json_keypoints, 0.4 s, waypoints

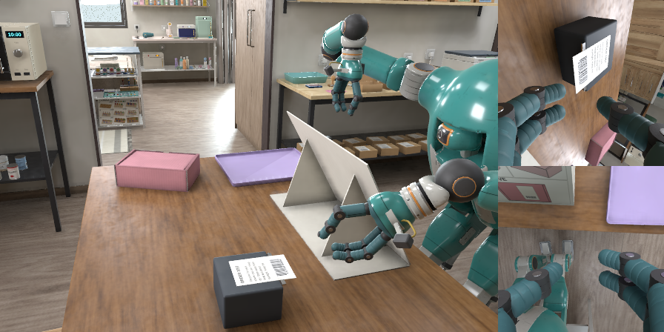R 358 -239 257, 0 1 -100, 0 -100 -1, 34, tips 0 -26 145, 12 25 147, -12 25 147. L 696 233 145, 68 -42 -60, 59 -18 79, 29, tips 0 24 146, 12 -22 147, -12 -23 147. Base. Camera 1077 748 545, -35 -86 -38, -93 37 2
{"right": {"points": [357.5, -240.2, 376.8, 357.7, -212.5, 257.0, 357.9, -266.3, 256.6], "thumb": [0.0, -26.2, 145.3], "index": [11.5, 24.6, 146.8], "middle": [-11.5, 24.9, 146.6]}, "left": {"points": [614.5, 283.9, 217.2, 710.3, 228.8, 164.3, 681.2, 237.6, 125.5], "thumb": [0.0, 23.9, 145.5], "index": [11.5, -22.5, 146.7], "middle": [-11.5, -22.6, 146.8]}, "base": [0.0, 0.0, 0.000]}

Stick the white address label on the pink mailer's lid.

{"right": {"points": [357.4, -239.9, 376.7, 357.7, -212.6, 256.8, 357.8, -266.0, 256.6], "thumb": [0.0, -25.8, 145.8], "index": [11.5, 24.5, 146.5], "middle": [-11.5, 24.9, 146.8]}, "left": {"points": [624.5, 267.1, 142.6, 729.9, 209.1, 119.4, 712.3, 216.6, 73.7], "thumb": [0.0, 23.8, 145.9], "index": [11.5, -22.8, 146.8], "middle": [-11.5, -22.9, 146.9]}, "base": [0.0, -0.6, 0.001]}
